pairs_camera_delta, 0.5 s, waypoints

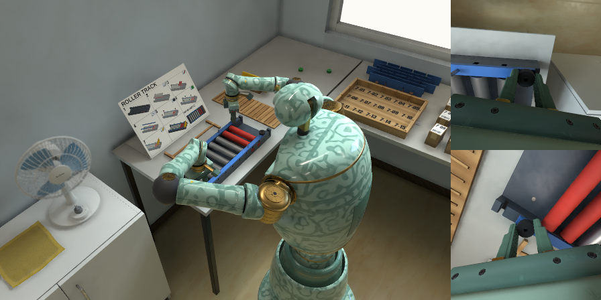R 40 -158 1810, 5 73 68, 11 68 -73, 27. L -97 150 1492, 5 72 69, -75 49 -46, 27. Base. Camera 1998, -5 -73 -69

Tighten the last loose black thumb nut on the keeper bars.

R: position x=+1 y=+0 z=+0 rotation rx=-1.3 ry=-18.0 rz=-17.2 grip=+14 | L: position x=+1 y=-1 z=+0 rotation rx=-0.8 ry=-18.6 rz=-17.7 grip=+14 | base forward=+0 left=+0 turn_left=+0.0
